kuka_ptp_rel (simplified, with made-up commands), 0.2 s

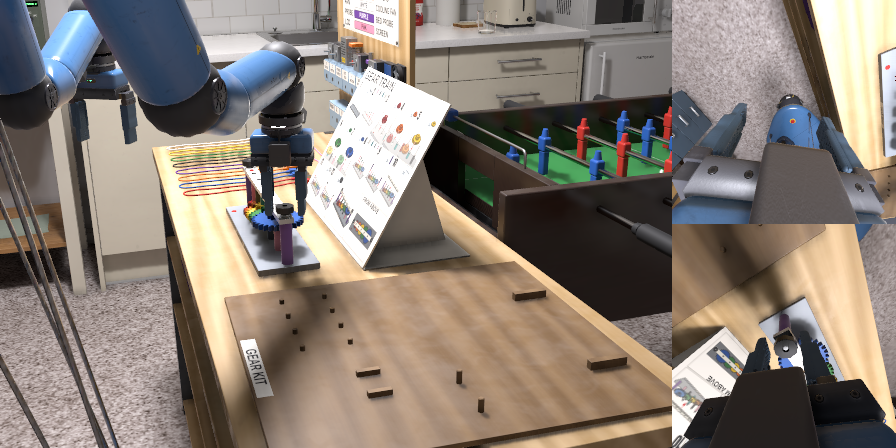R joints -39 29 65 0 -93 167, 489 118 113, 0 0 -100, -79 61 0, 41. L joints 50 12 101 0 -113 -13, 349 538 174, 0 0 -100, 60 -80 0, 94. Torso joints 789. Base. Camera -138 -959 524, 53 78 -34, 82 -56 -3

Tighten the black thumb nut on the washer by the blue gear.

R: PTP_REL {A1 0.04, A2 -0.15, A3 0.41, A4 0.06, A5 -0.27, A6 -17.40}
L: PTP_REL {A1 -0.03, A2 -0.03, A3 0.07, A4 -0.01, A5 -0.03, A6 0.02}
